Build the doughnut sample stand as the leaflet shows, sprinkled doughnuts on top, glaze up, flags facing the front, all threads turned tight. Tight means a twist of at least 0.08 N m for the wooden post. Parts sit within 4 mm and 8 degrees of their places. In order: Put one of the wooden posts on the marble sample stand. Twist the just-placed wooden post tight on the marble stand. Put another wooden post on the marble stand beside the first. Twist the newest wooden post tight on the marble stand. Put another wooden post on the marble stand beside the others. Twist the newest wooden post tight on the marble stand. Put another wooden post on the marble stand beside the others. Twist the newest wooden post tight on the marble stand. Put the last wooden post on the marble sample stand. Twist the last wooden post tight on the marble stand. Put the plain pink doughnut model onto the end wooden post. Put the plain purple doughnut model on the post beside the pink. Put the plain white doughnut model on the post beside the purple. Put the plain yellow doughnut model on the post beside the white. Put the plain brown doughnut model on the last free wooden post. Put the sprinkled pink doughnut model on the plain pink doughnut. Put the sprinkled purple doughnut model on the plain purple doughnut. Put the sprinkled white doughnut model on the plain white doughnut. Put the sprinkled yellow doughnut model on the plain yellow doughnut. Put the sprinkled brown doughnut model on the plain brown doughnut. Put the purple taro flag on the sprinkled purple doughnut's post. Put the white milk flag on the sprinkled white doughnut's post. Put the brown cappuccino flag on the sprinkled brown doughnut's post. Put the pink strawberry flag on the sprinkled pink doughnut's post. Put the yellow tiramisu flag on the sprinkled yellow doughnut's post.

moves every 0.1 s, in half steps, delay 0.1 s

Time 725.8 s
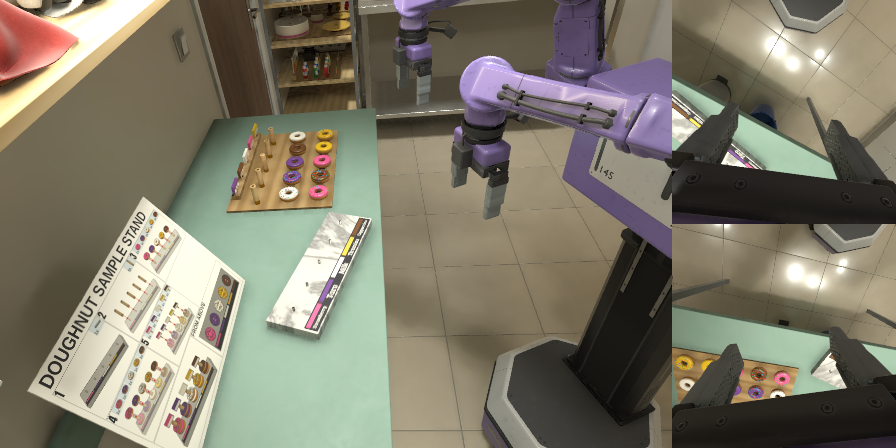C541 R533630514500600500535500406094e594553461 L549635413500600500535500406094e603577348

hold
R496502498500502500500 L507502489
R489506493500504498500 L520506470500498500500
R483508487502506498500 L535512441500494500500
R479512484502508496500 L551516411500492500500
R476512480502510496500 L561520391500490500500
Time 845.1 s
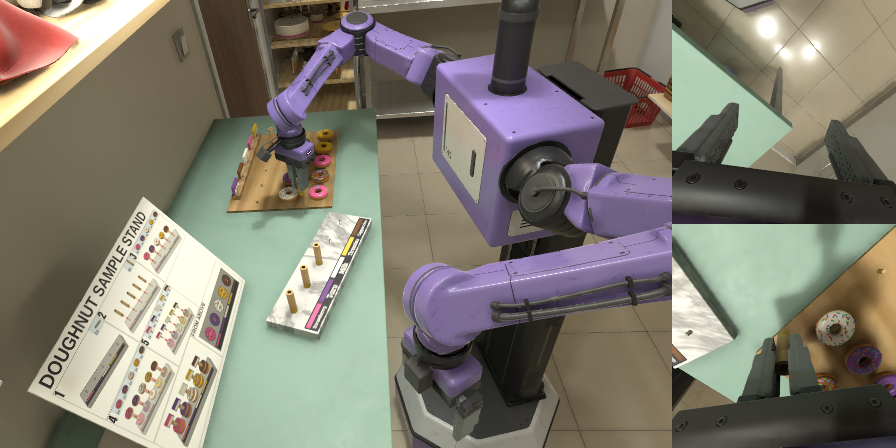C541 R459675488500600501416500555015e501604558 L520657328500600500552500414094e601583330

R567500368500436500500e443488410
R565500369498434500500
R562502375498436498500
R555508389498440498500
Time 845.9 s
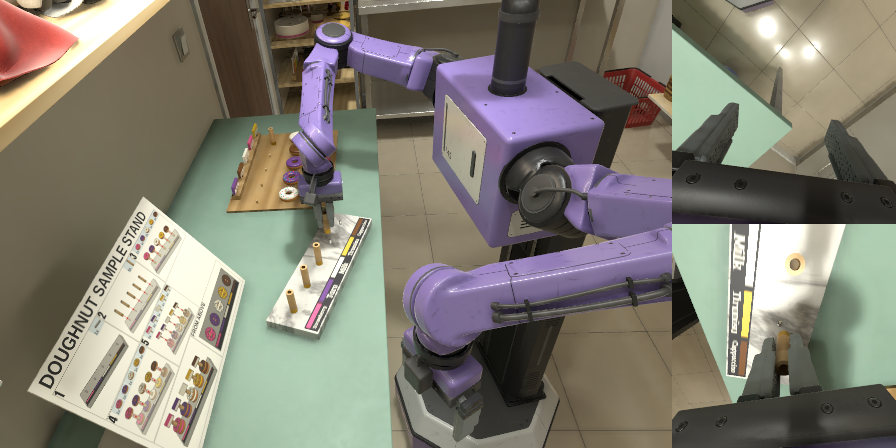C541 R476678452500600500400500496015e485602532 L520657328500600500552500414094e602583331

hold
hold
hold
R500506500500496500500
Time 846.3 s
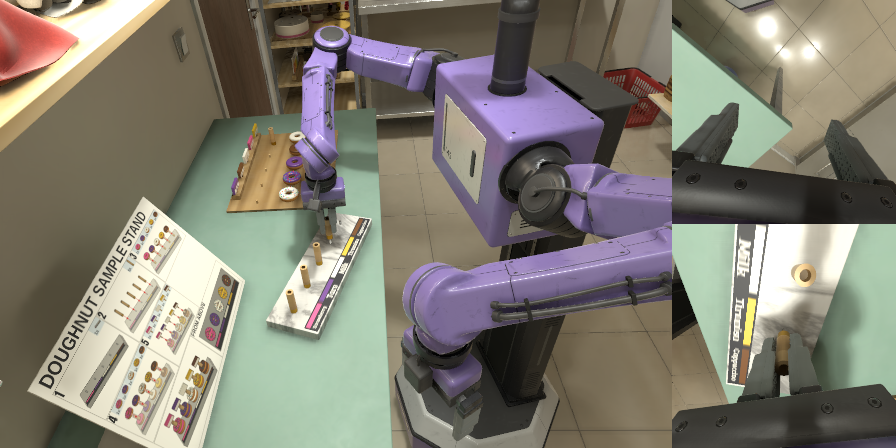C541 R476680451500600500400500495015e485603531 L520657328500600500552500414094e602583331

R500512500500492500500
R500518500
R500518500
R500518500e496518501
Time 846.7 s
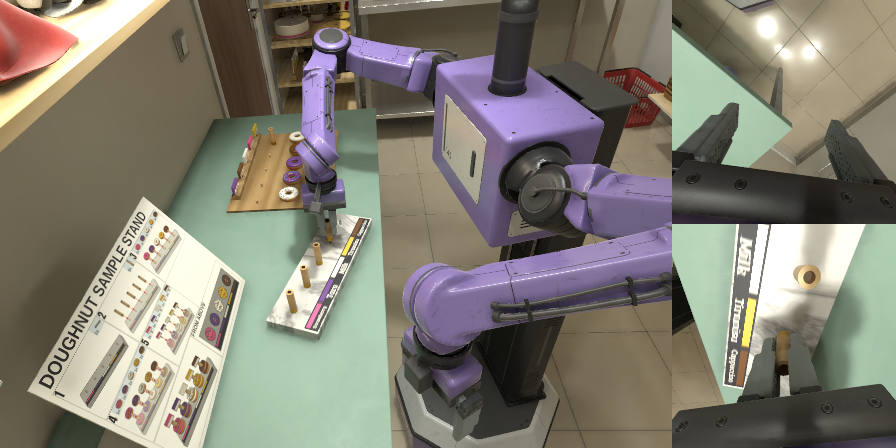C541 R476682451500600500400500492015e484604531 L520657328500600500552500414094e602583330

R500516500e496518501
Re498510500
hold
R500504500
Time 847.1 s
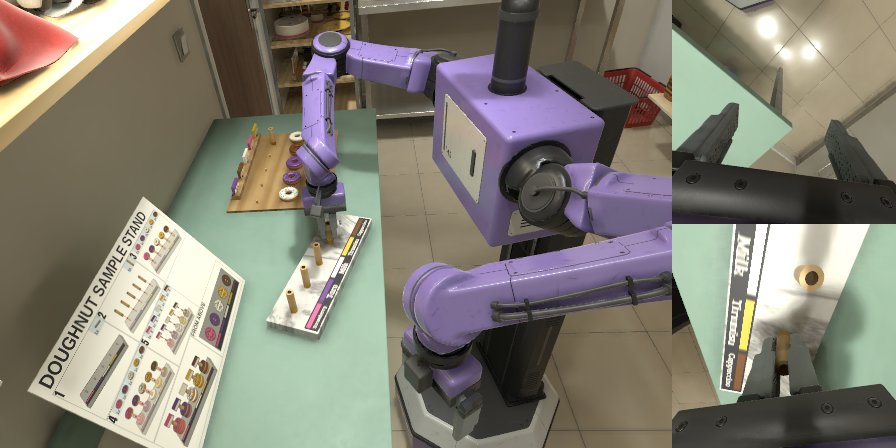C541 R476684451500600500400500491015e484606531 L520657328500600500552500414094e601583330

hold
hold
R500504500500546500500
R500504500500592500500e502478491
R500504500500632500500
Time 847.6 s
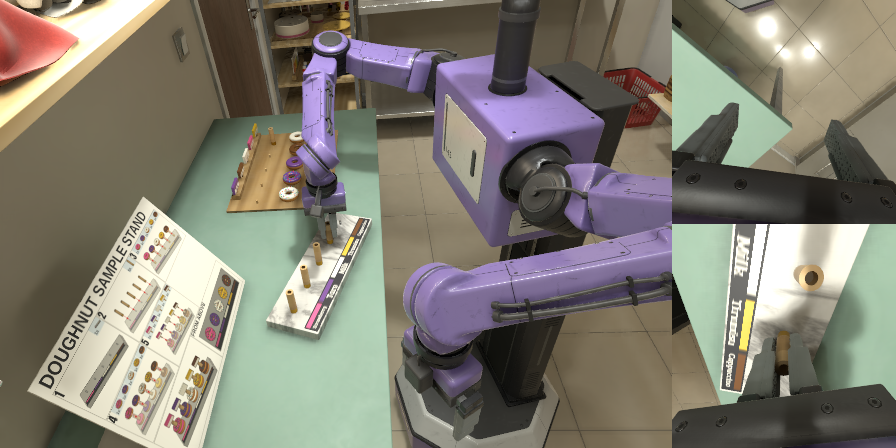C541 R476684451500600500400500494015e484605531 L520657328500600500552500414094e601583330

R500504500500646500500
R500504500500650500500e506458482
R500504500500652500500
R500504500500652498500
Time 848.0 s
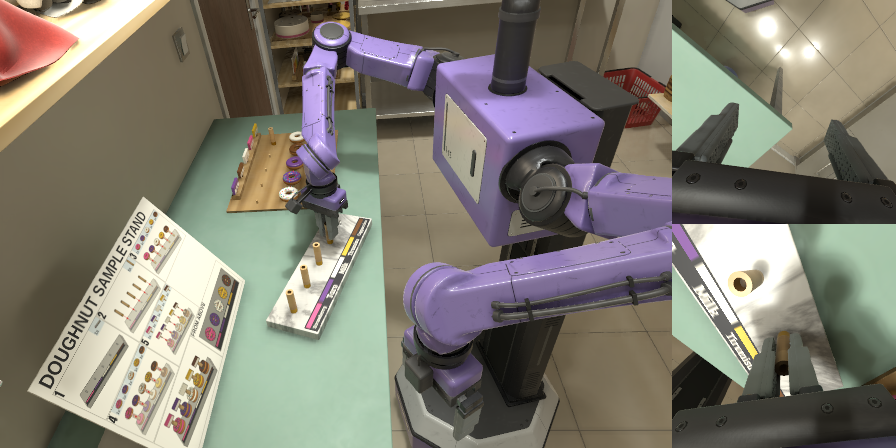C541 R476684451500600500422500563015e485599529 L520657328500600500552500414094e601583330

R500504500502652498500e511454475
R500504500502652498500
R500504500502652500500e512454471
R500504500500652500500
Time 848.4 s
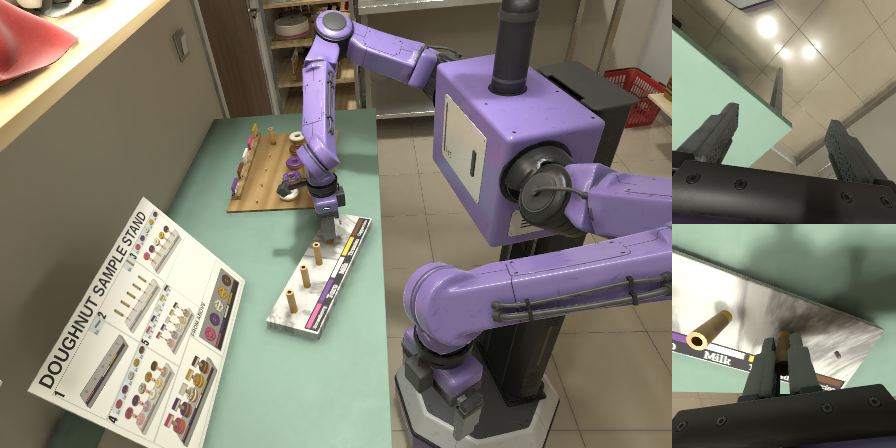C541 R476684451500600500493500600015e486592525 L520657328500600500552500414094e601583330

R500504500500652500500
R500504500500652500500e522448462
R500504502502652500500
R500504502502652500500
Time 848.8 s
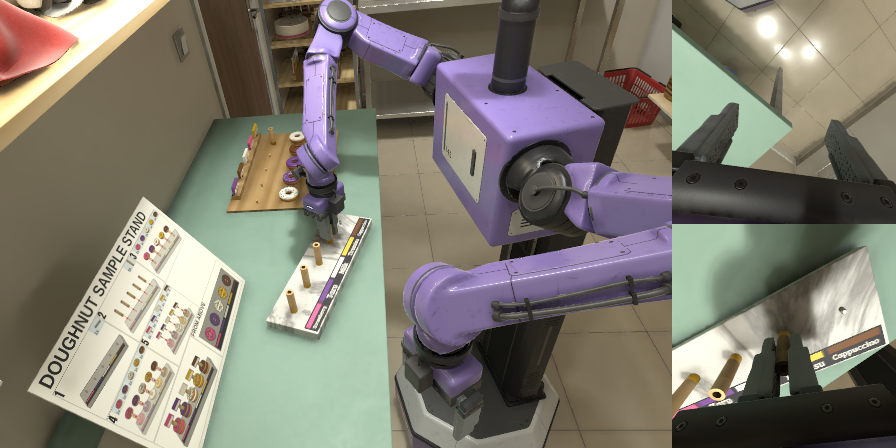C541 R476684450500600499568500573015e489584520 L520657328500600500552500414094e601583330

R500502502502652500500e530448450
R500502502502652500500
R500502502502652500500
R500502502500652500500e540452440
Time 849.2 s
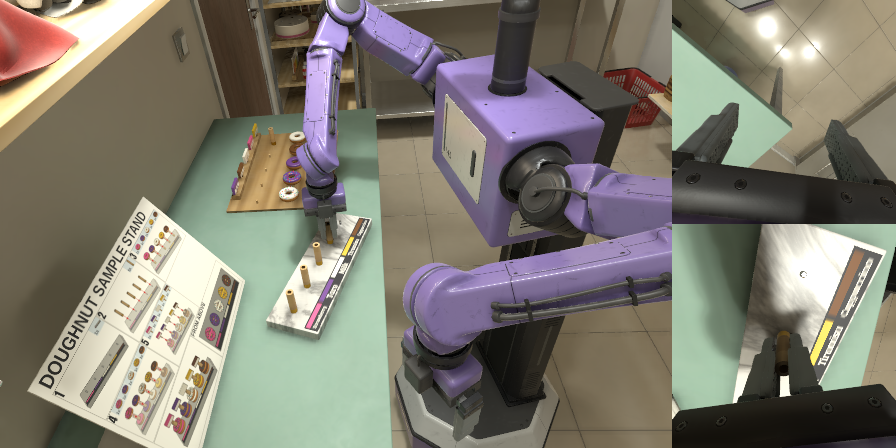C541 R476684450500600500600500500015e493576513 L520657328500600500552500414094e601583330

R500502502500652500500
R500502502500652500500
R500502502502650500500
R500502502502650500500e545470435
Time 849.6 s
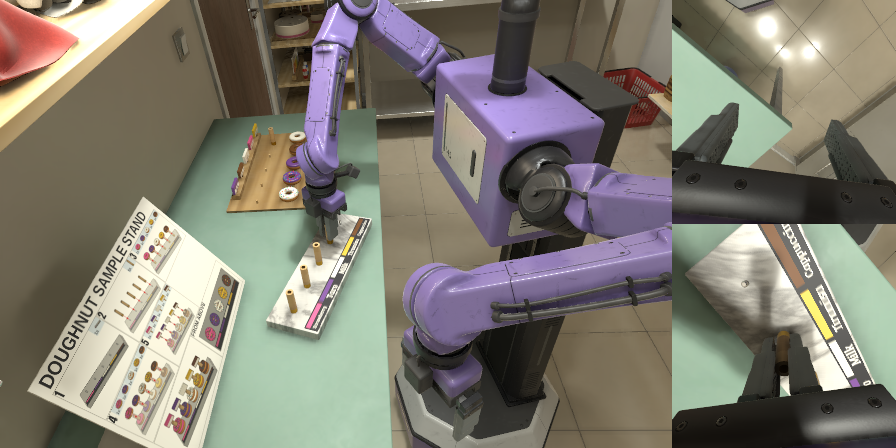C541 R476684450500600499567500426015e500568504 L520657328500600500552500414094e601583330

R500502502502650500500
R500502502500652500500
R500502502500650500500
R500502500500650502500
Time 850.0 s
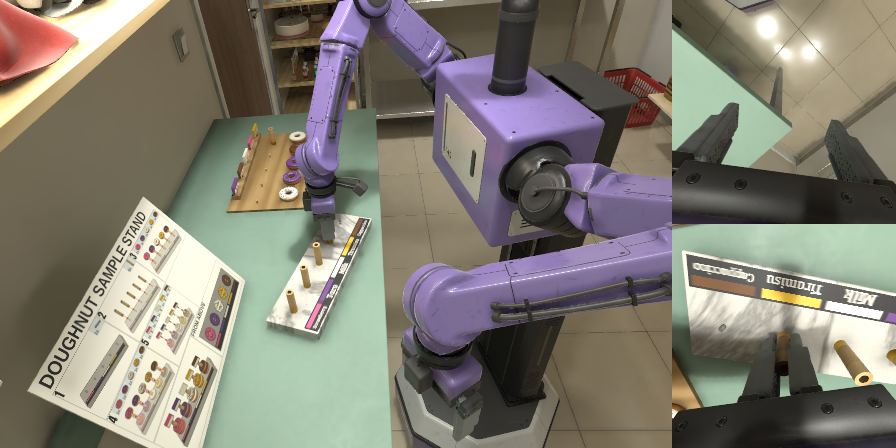C541 R476684451501600500492500400015e507564493 L520657328500600500552500414094e601583330

R500502500502642502500
R500502500502606502500e532496458
hold
R500502500500524500500
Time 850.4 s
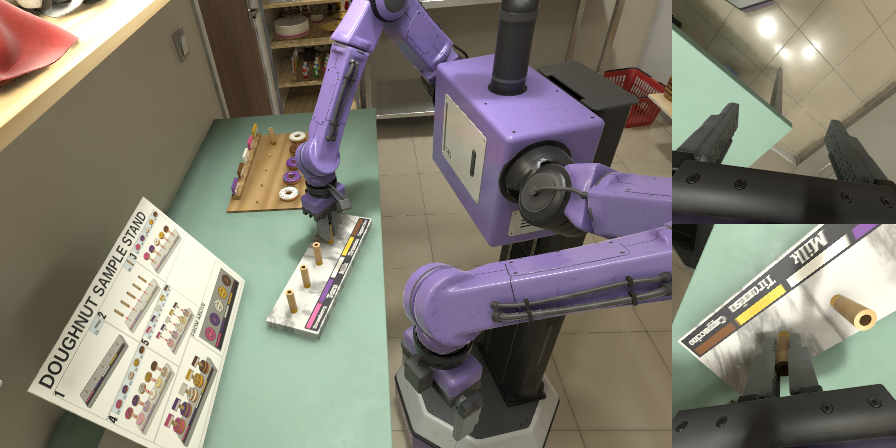C541 R476684451500600500424500435015e514562484 L520657328500600500552500414094e601583330

hold
hold
hold
R500502500500498500510
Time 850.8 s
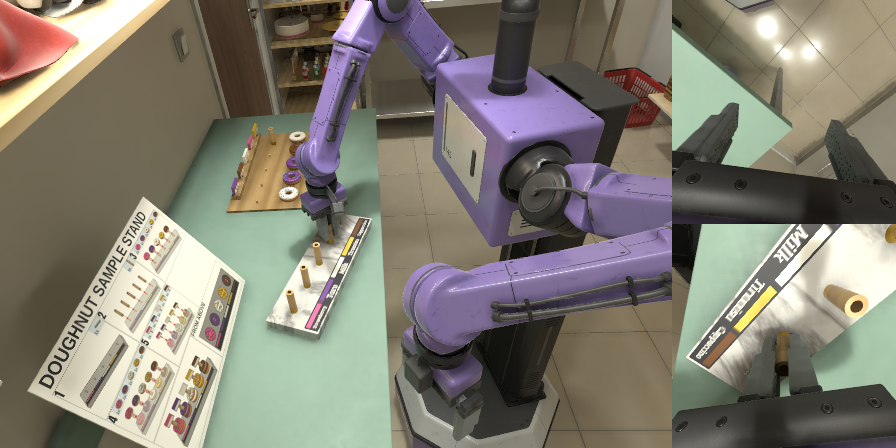C541 R476684451500600500418500443015e514562483 L520657328500600500552500414094e601583330

R500502500500498500508
hold
hold
R500498500500474500500
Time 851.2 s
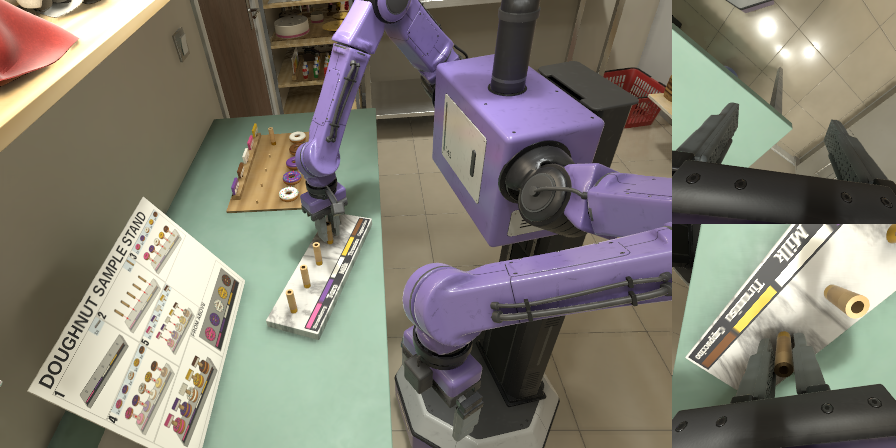C541 R476684451500600500418500443023e514562483 L520657328500600500552500414094e601583330

R500498500500430500500
R500500500500386500500
R500500500500360500500
R500500502500350500500
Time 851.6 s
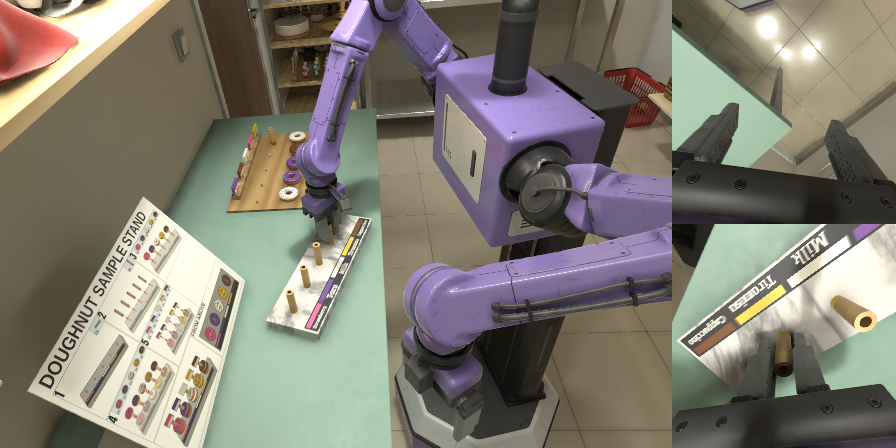C541 R476684450500600500437500423023e512562486 L520657328500600500552500414094e602583330

R500500500500348500500
R500500502500348500500e449524567
R500500500500348500500
R498498500500348500500
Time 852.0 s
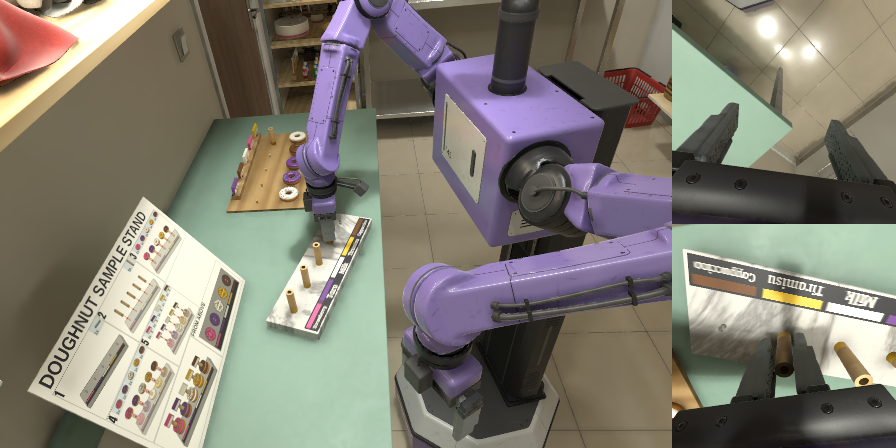C541 R476684451500600500514500401023e505564495 L520657328500600500552500414094e602583330

R498500500500348500500
R498500500500348500500e453546566
R500500500500348500500
R500500500500348500500
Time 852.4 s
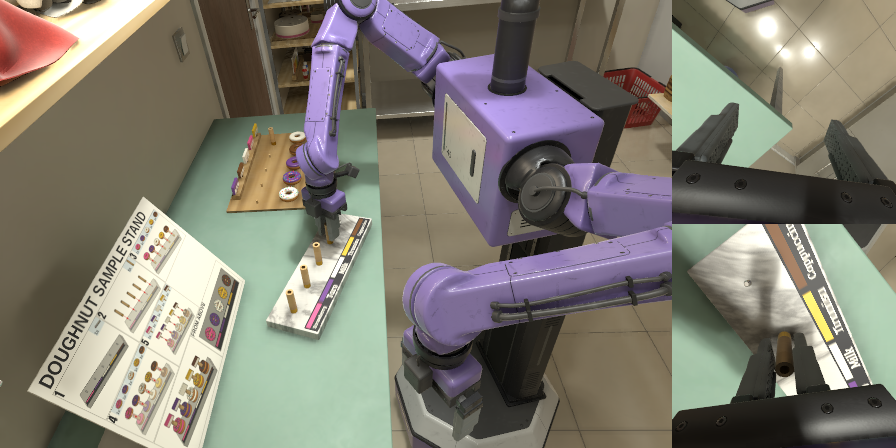C541 R476684451500600500583500444023e498570506 L520657328500600500552500414094e602583330

R500500500500348500500e464554557
R500500502500348500500
R500500500500348500500
R500500500500346500500e472556547
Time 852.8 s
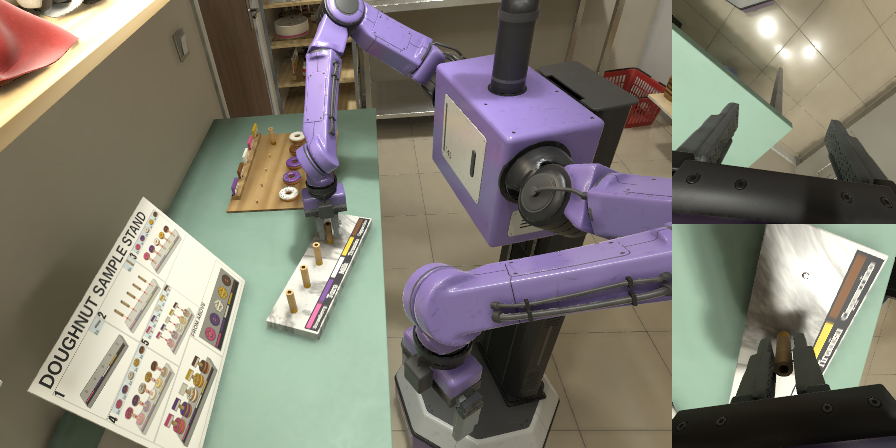C541 R476684450500600500597500524023e492578516 L520657328500600500552500414094e602583330

R500500500500346500500
R500500500500348500500
R498500500498348500500e481554535
R500500500498348500500
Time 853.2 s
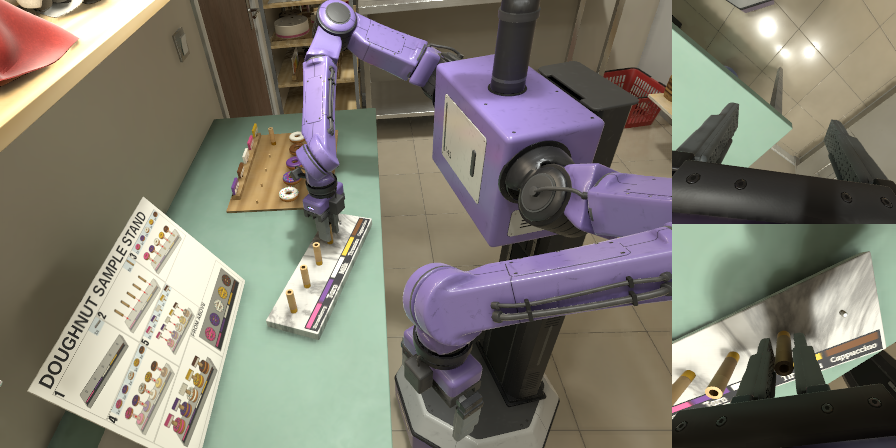C541 R476684451500600501547499588023e488587522 L520657328500600500552500414094e602583330

R500500500498346500500e486554530
R500500502500372500500
R500500500500416500500
hold
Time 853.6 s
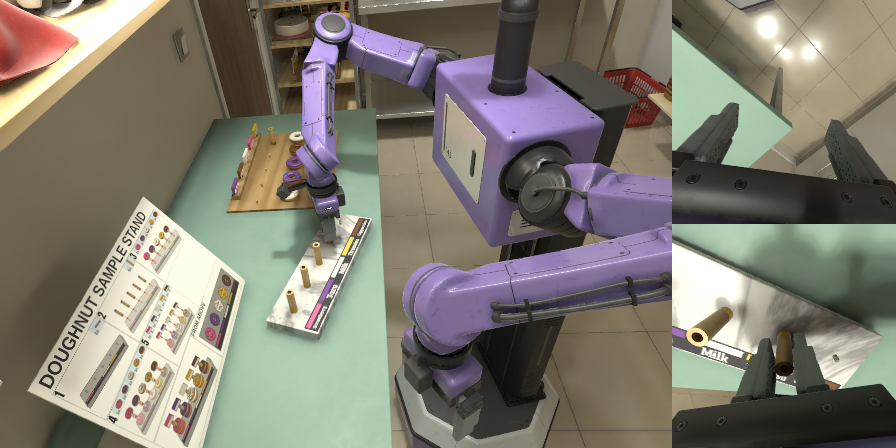C541 R476684451500600500467500595023e486595527 L520657328500600500552500414094e601583330

hold
R500498500500498500487
hold
hold
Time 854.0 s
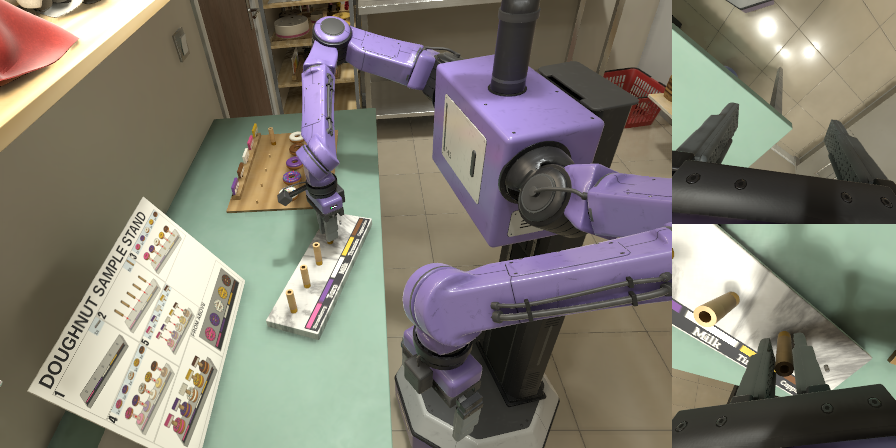C541 R476684451500600500451500587023e485596527 L520657328500600500552500414094e602583330

hold
hold
hold
R500500500500526500500
R500500500500570500494e504482491
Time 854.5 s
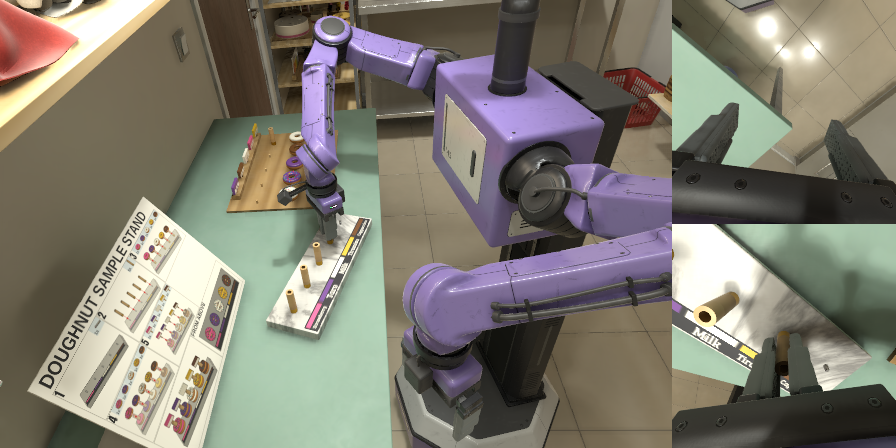C541 R476684451500600500451500587015e485596527 L520657328500600500552500414094e602583330

R500502500500612500504
R500502500500640500500
R500502500500650500500e515452474
R500502500500652500500
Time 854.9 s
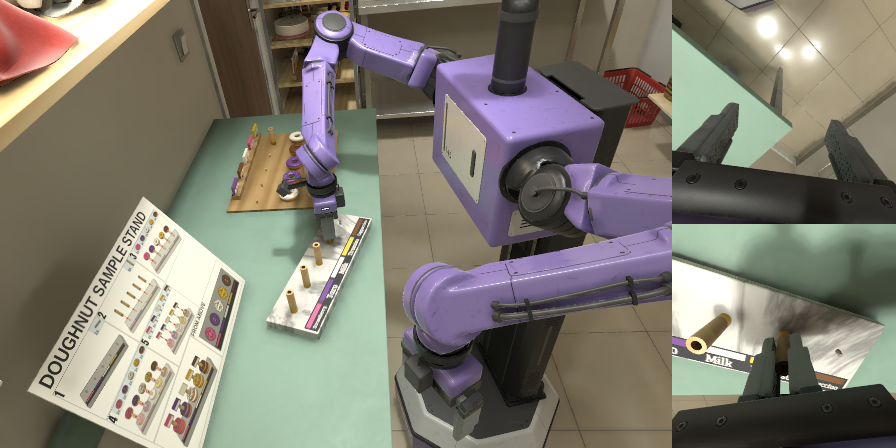C541 R476684451500600500497500600015e486592525 L520657328500600500552500414094e602583330

R500502500502652500500e517450467
R500502500502652500500
R500502500502654500500e523448458
R500502500502654500500
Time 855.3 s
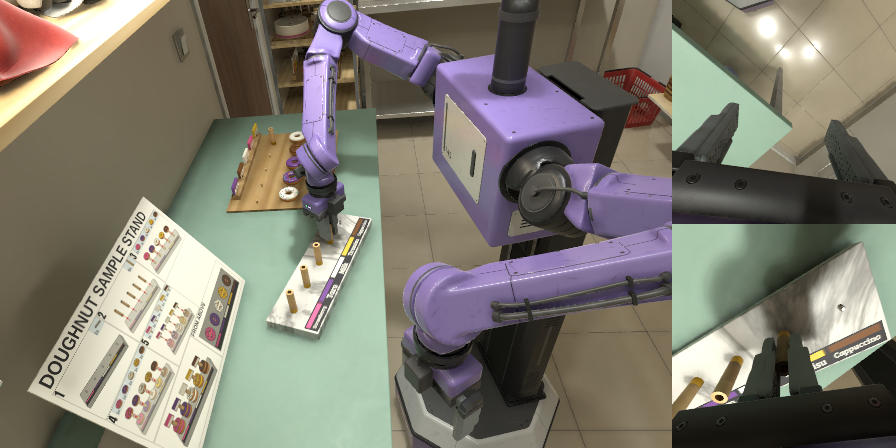C541 R476684451500600500572500570015e489584520 L520657328500600500552500414094e601583330

R500502500502654500500
R500502502502652500500e533448447
R500502502502652500500
R500502502502652500500
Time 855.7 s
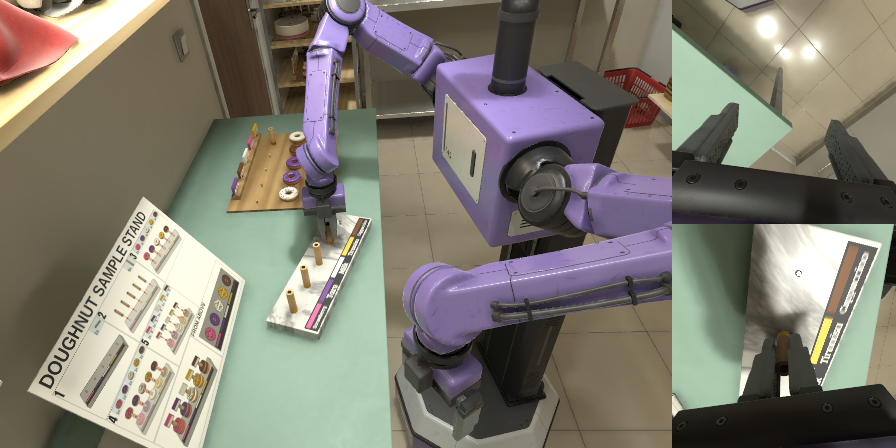C541 R476684451500600500600500493015e494575513 L520657328500600500552500414094e601583330

R500502502502654500500e543456437
R500502500502654500500
R500502500502654500500
R500502500500652502500e547470434
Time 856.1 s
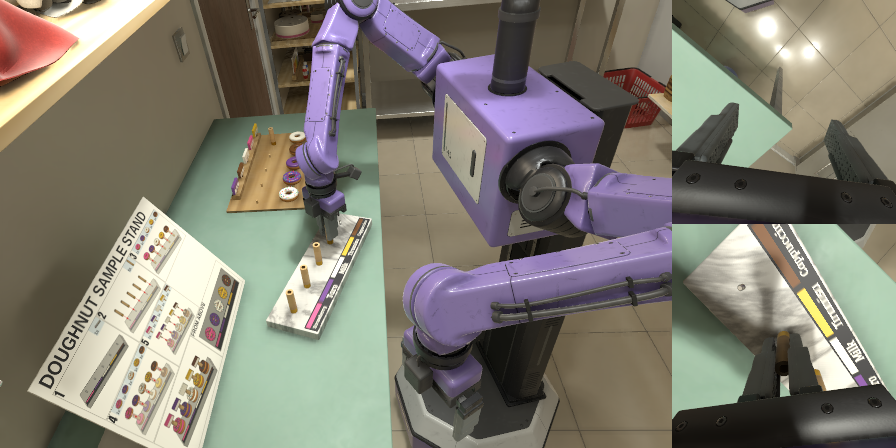C541 R476684451501600500561500421015e500568503 L520657328500600500552500414094e601583330

R500502500500652502500
R500502500500652502500
R500502500500652500500
R500502500500654500500
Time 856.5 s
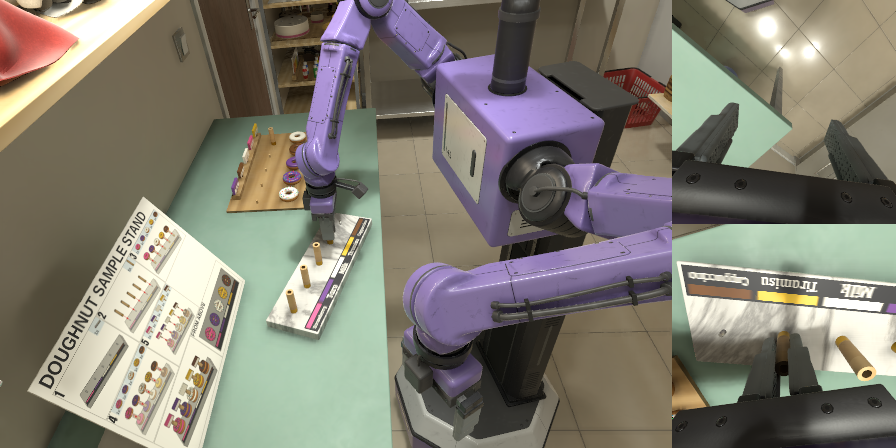C541 R476684451500600500483500402015e507564493 L520657328500600500552500414094e601583330

R500502500502628500500
R500502500502584502500
hold
hold
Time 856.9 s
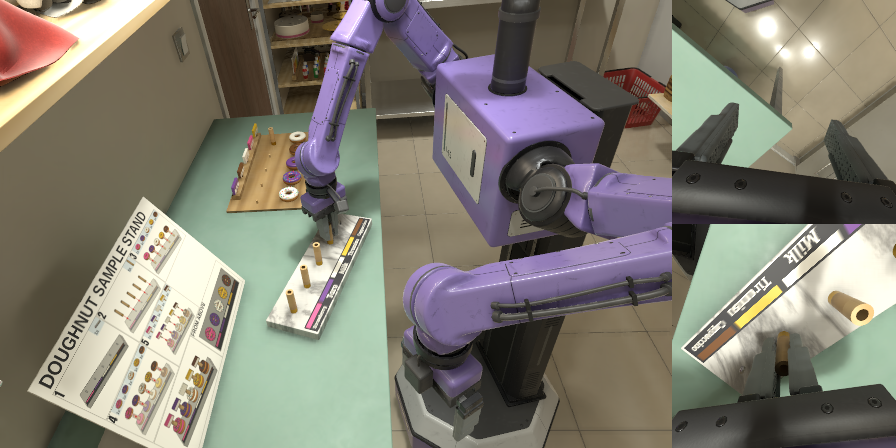C541 R476684451501600500421500438015e514562484 L520657328500600500552500414094e601583330

hold
hold
R500500500500498500510
R500500500500498500508
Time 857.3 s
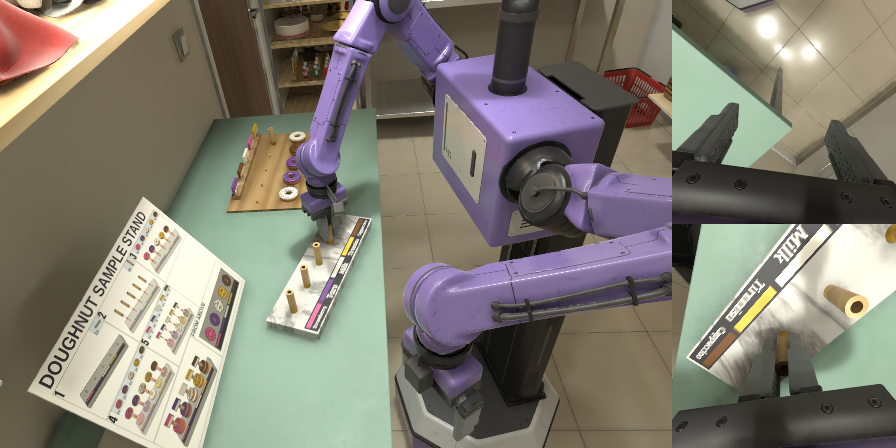C541 R476684451500600500418500443015e515562483 L520657328500600500552500414094e601583330

hold
hold
R500500500500490500500
R500500502500452500500
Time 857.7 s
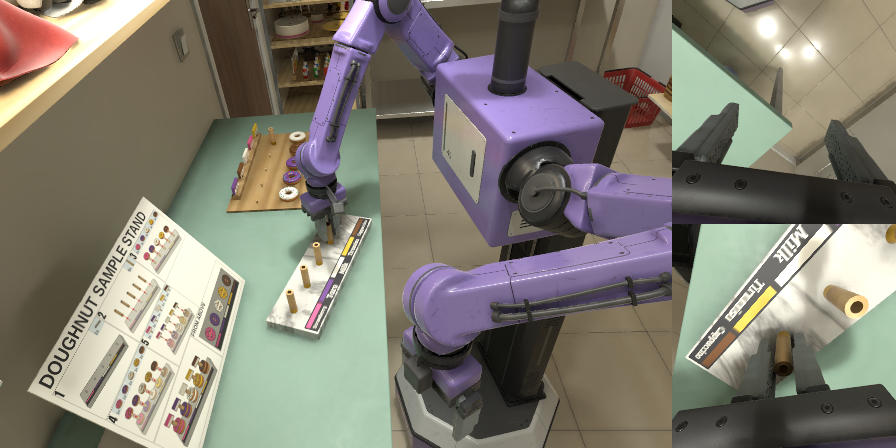C541 R476684451500600500418500443023e515562483 L520657328500600500552500414094e602583330

R500500500500408500500e466504540
R500500502500370500500
R500500500500354498500
R500500502500348500500
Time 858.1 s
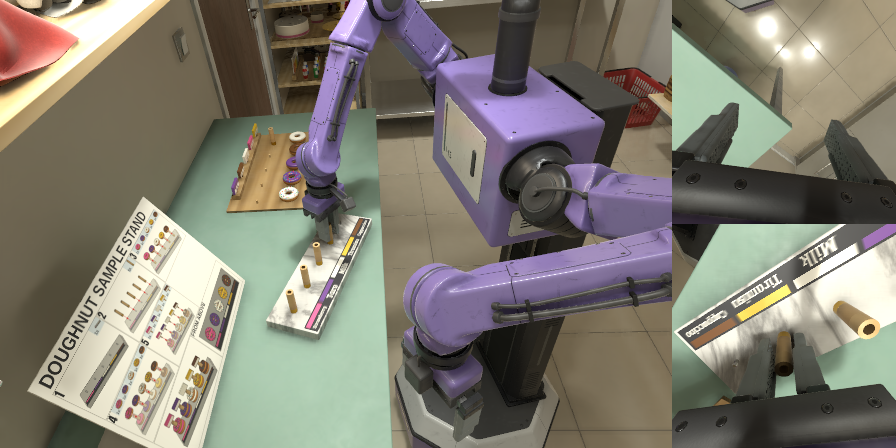C541 R476684450500600500445500417023e511562488 L520657328500600500552500414094e602583330

R500500500500348500500
R500500500500348500500e451528566
R500500500500348500500
R498500500500348500500
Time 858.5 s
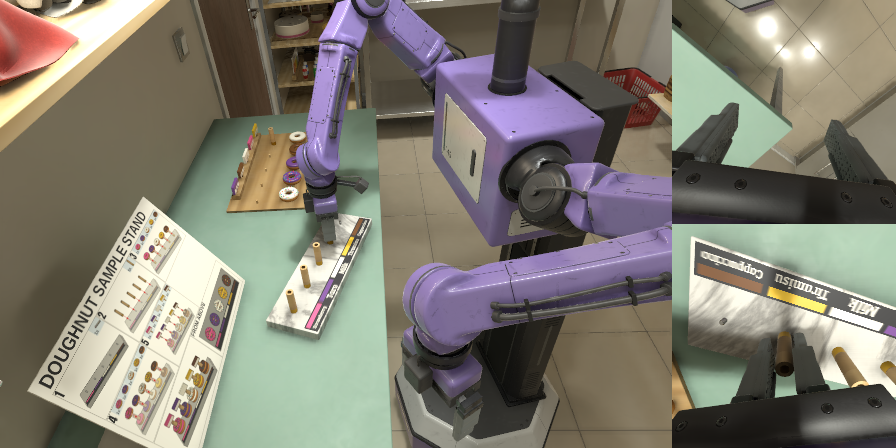C541 R476684451500600500525500403023e504565497 L520657328500600500552500414094e601583330

R498500500500348500500e453544566
R500500500500348500500
R500500500500348500500
R500500500500348500500e462554558
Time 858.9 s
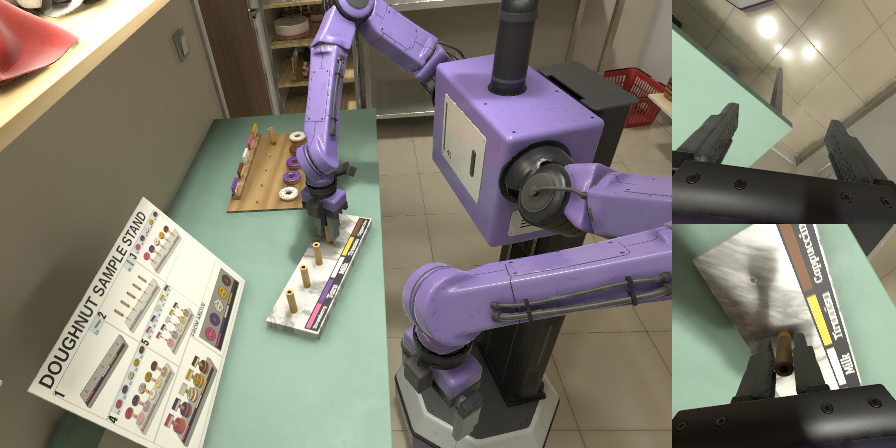C541 R476684451500600500588500453023e496572508 L520657328500600500552500414094e602583330

R500500500500348500500
R500500500500348500500
R498500500500348500500e471556545
R500502500500348500500
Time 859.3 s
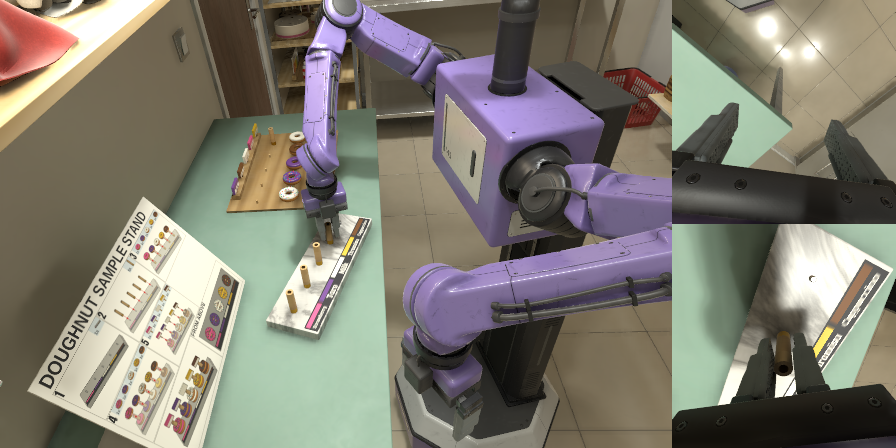C541 R476684451500600500594500534023e491580517 L520657328500600500552500414094e602583330

R500502500500348500500
R500500500500348500500e481554533
R500500500500346500500
R500500502500346500500
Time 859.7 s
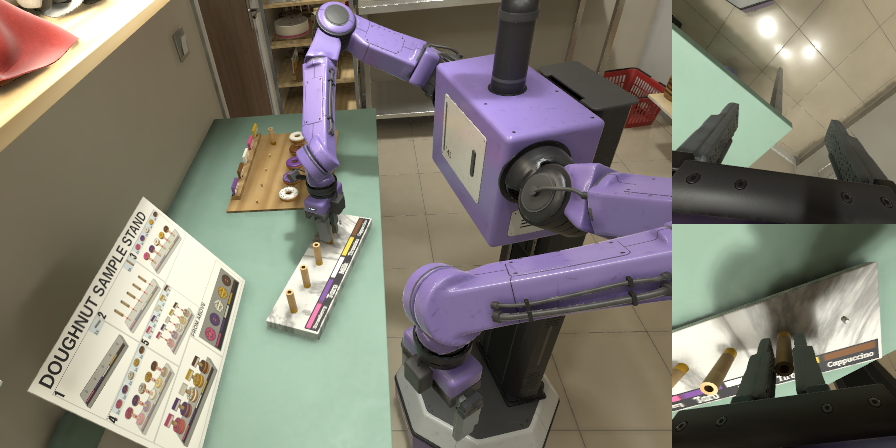C541 R476684450500600500538500593023e487588523 L520657328500600500552500414094e602583330

R500500502500354498500e488550527
R500500500500394500500
R500500500500440500500
hold
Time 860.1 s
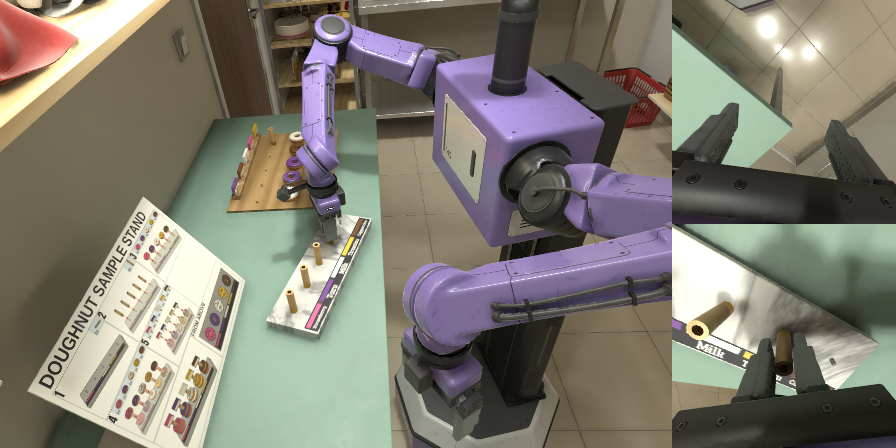C541 R476684451500600501461500592023e485596527 L520657328500600500552500414094e602583330

R500500500500494500487
hold
hold
hold
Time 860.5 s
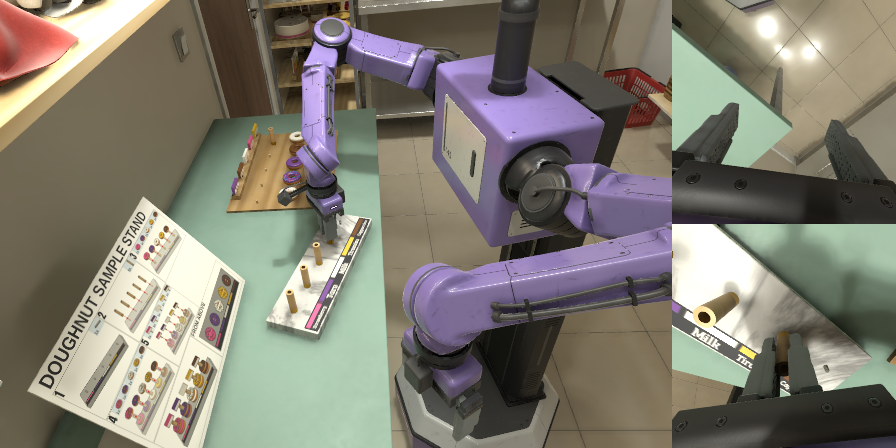C541 R476684451500600500451500587015e485597527 L520657328500600500552500414094e602583330

R500500500500508500494
R500500500500546500500
R500500500500592500500e506474490
R500500500500630500504
R500500500500646500500
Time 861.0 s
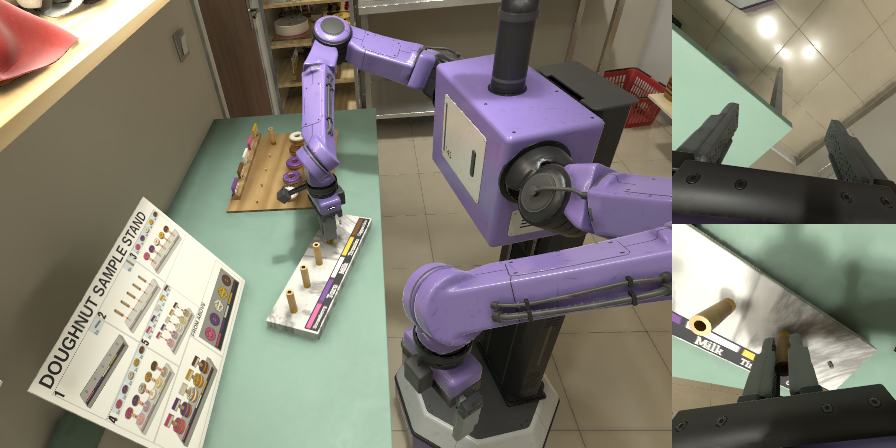C541 R476684451500600500468500595015e485595527 L520657328500600500552500414094e601583330

R500500500500652500500e516448472
R500500500500652500500
R500502500500654500500e519448465
R500502500500652500500
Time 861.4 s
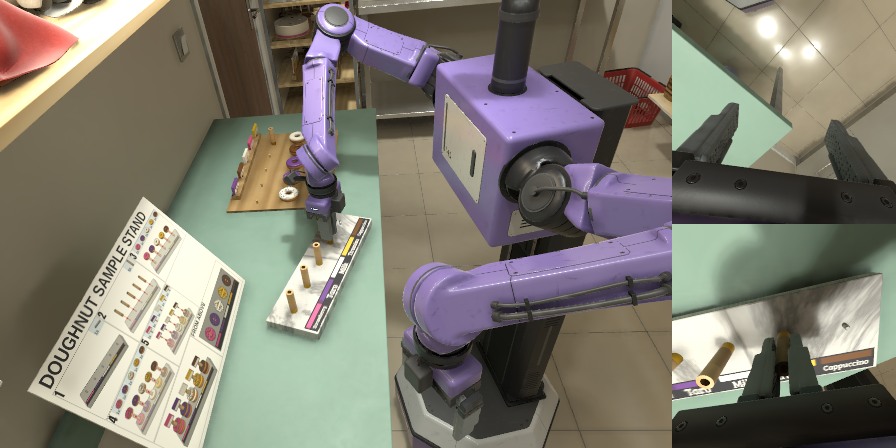C541 R476684451500600500547500588015e488588523 L520657328500600500552500414094e601583330

R500502500502654500500e523448458
R500502500502652500500
R500502500502654500500
R500502500502654500500e535448445
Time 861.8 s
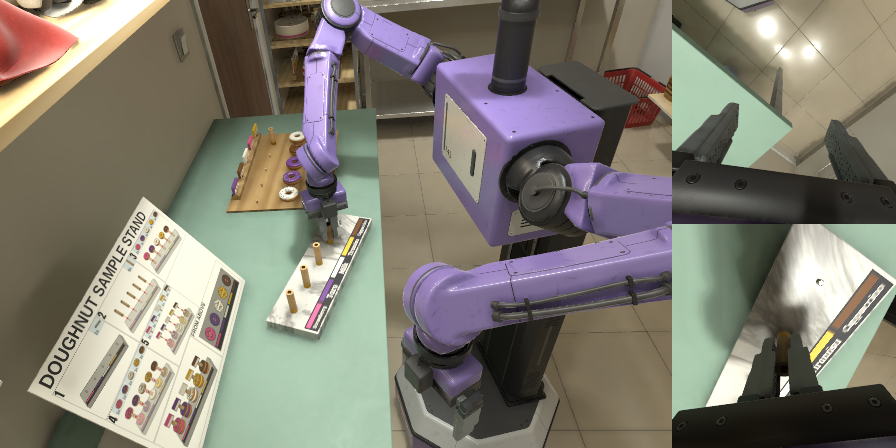C541 R476684451500600500597500524015e491579516 L520657328500600500552500414094e601583330

R500502500502654500500
R500502500502652500500
R500502500500652500500e543458437
R500502500500652500500
